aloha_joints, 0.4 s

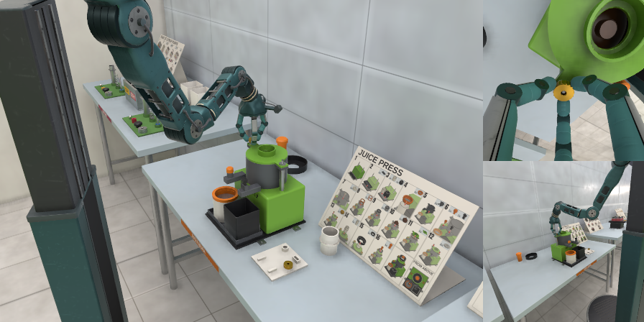R joints -50 23 90 -14 -76 -159, 409 359 266, 0 0 -100, -88 -48 0, 24, tips 0 -20 153, 17 10 153, -18 10 153. Torso joints 811. Base. Camera 221 -926 860, 10 88 -46, 99 -13 -2
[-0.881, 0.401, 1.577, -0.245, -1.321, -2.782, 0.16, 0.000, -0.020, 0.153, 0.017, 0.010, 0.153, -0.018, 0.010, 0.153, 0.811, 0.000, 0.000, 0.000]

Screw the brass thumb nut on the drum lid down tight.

[-0.884, 0.399, 1.578, -0.258, -1.324, -2.763, 0.03, 0.000, 0.011, 0.135, -0.018, -0.010, 0.126, 0.015, -0.008, 0.128, 0.811, 0.000, 0.000, 0.000]
